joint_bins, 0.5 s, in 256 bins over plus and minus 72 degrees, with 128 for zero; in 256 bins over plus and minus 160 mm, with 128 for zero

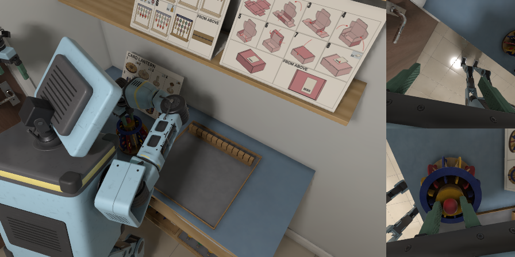R joints 116 12 -100 88 -83 82 7, 478 -3 187, 0 0 -100, 93 -36 0, 35. L joints 167 66 -114 100 -63 116 -145, 377 414 463, 0 1 -100, 0 -100 -1, 110. Torso joints 463. Base. Camera -287 -538 1157, 63 17 -76, 26 -97 0

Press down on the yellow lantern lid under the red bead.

137 128 132 128 136 134 127 178 128 128 128 128 128 128 128 255 128 128 128 128
